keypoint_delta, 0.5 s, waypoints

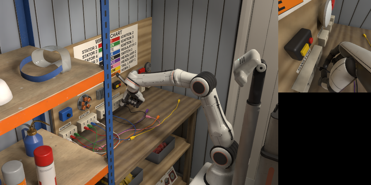R -85 961 1733, -48 87 12, 56 20 80, 0, tips 26 53 155, 28 80 157, 9 64 89, -14 61 79, -31 59 72. Base. Camera 1011, 0 45 89, 100 -1 0

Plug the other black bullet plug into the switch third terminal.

R510500493501500499501500499t504519489i502481488m500499501r500500500l501499501 B500500500
